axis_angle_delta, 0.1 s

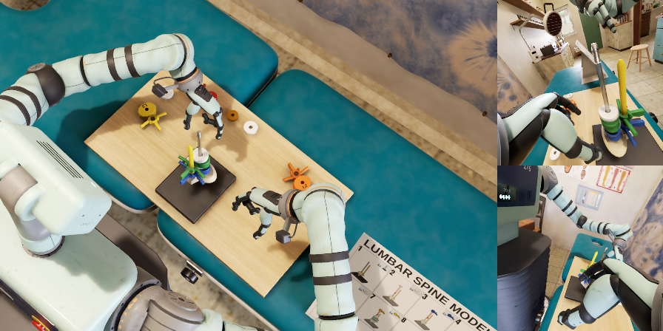R 331 -198 1014, -46 13 -88, 26 97 0, 39, tips 13 4 105, 13 75 105, 5 36 63. L 467 32 908, -40 -15 -90, -35 94 0, 42, tips 13 -2 105, 13 -76 105, 5 -37 62. Camera -40 -423 2339, 33 21 -92, 62 -78 4

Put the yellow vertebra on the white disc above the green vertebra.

right position: 0.0 0.1 0.0; rotation: -0.99 -0.12 -0.01 0.1; thumb: 0.0 0.0 0.0; index: 0.0 0.0 0.0; middle: 0.0 0.0 0.0
left position: 0.1 3.7 -1.2; rotation: -0.03 -0.01 1.00 12.0; gripper: 4.1; thumb: 0.0 0.0 0.0; index: 0.0 0.2 0.0; middle: 0.0 0.0 0.0
